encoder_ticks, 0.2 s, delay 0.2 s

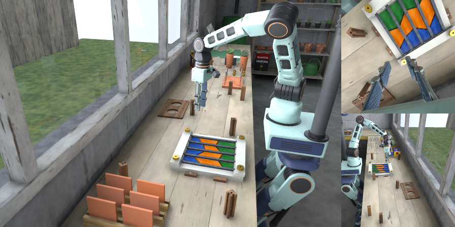R joints -70 36 -87 120 41 65 160, 409 14 202, 0 1 -100, 29 96 1, 46. Torso joints 384. Base. Camera 243 1169 708, 24 -87 -43, -96 -27 1
1249,2457,1055,3416,2512,2786,3872,46,384,0,0,2048

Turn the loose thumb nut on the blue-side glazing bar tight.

done
